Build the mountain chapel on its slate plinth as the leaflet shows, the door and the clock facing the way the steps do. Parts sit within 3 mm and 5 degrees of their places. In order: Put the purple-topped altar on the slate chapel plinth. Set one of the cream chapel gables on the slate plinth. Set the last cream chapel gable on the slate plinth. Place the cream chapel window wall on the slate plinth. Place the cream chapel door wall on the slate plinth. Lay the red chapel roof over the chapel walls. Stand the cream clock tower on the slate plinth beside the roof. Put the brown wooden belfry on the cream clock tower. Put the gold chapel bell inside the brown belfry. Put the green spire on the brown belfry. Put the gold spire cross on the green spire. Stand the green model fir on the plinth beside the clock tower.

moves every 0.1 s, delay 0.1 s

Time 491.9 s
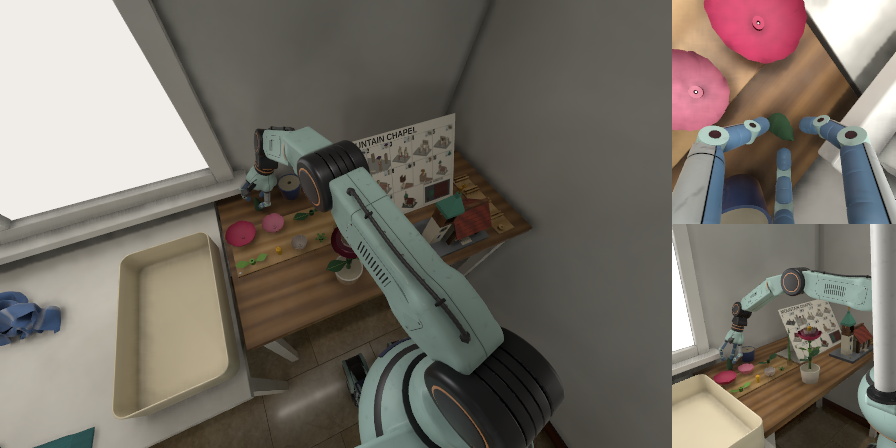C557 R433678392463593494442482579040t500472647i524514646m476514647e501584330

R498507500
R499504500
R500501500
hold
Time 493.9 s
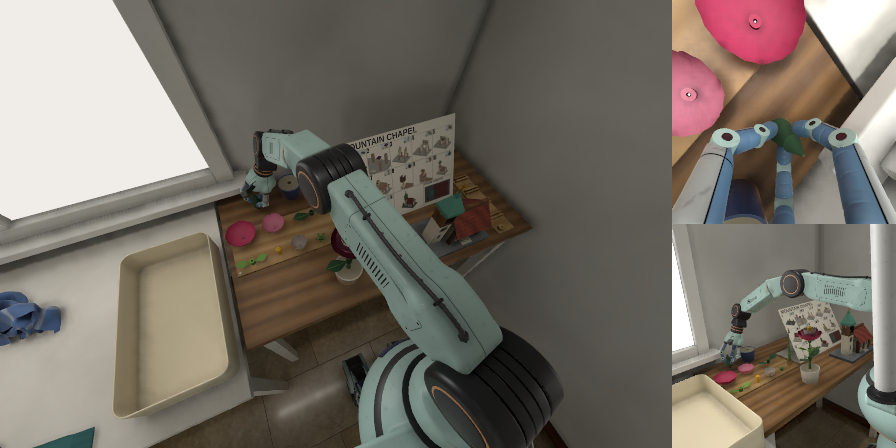C557 R432677392463593495442481579021t500483646i517509646m483509646e501585330

R500486500
R500491500
hold
hold
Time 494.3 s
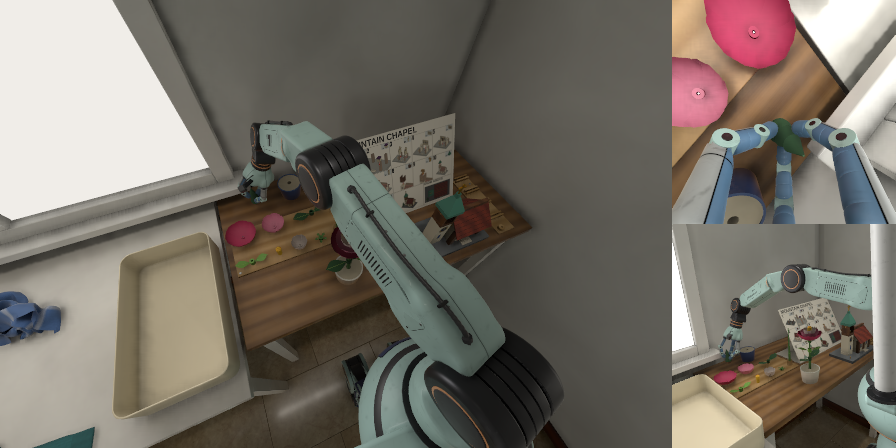C557 R432672392463593495442481579021t500483646i517509646m483509646e502580330

hold
R505493497
R511484492500501500500
R520470487500502501500
R527460481500503500500
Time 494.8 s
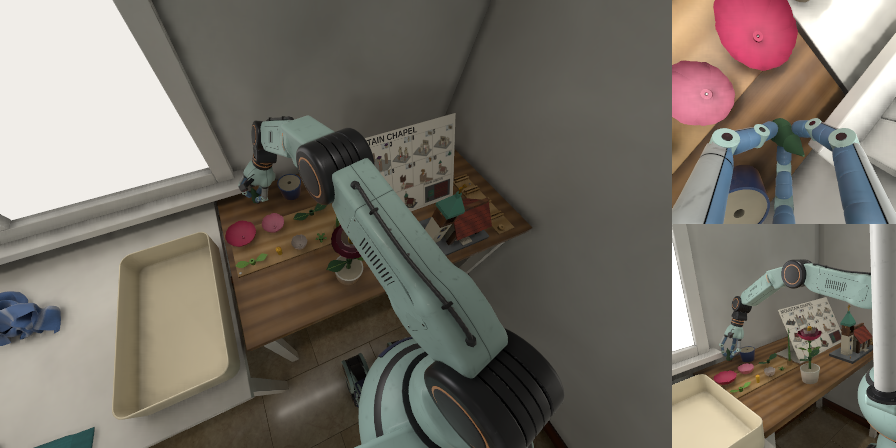C557 R435668390463593495442481580021t500483646i517509646m483509646e503574329

R532454478500504500500
R535453477500504500500
R537454477500504499500
R538454476499505499500
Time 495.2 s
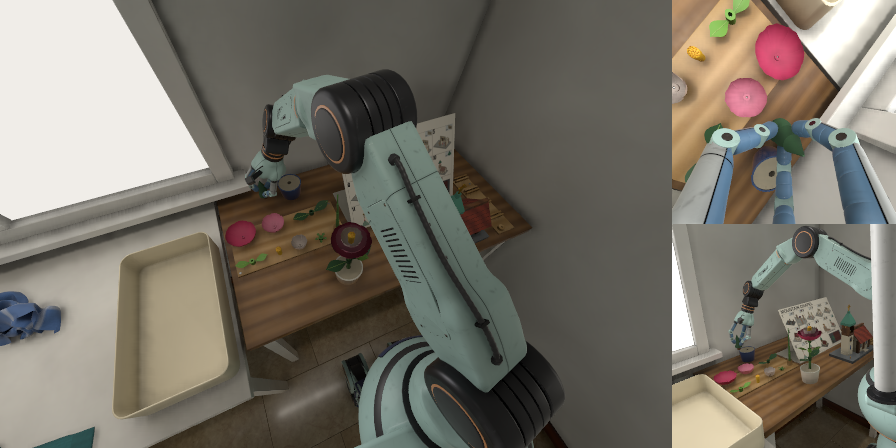C557 R448650382462592498447480583021t500483646i517509646m484510646e513547321

R539456475499505499500
R541457475499506499500
R543460476499507500500
R545462476500507500500
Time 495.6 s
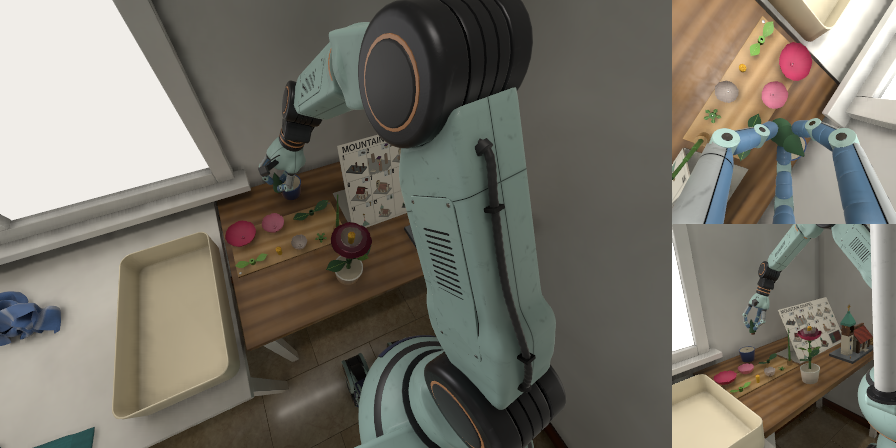C557 R465630371462592502454480587021t500483646i517509646m484510646e526527306

R547465476500508499500
R549467476499509499500
R552471476499510500500
R554477476500511500500
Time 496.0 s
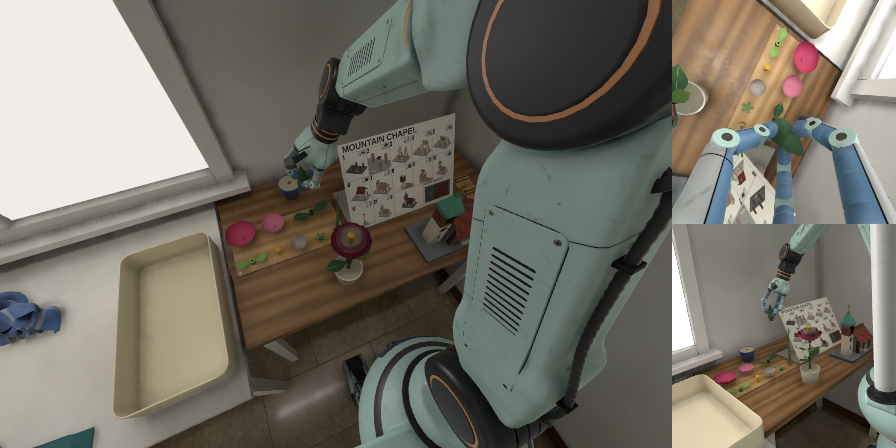C557 R486615361462592507466479592021t500483646i517509646m484510646e539513288

R556483477500512499500i490495496m511495494
R557488478500512499500
R559496480500513499500
R560504482500513499500
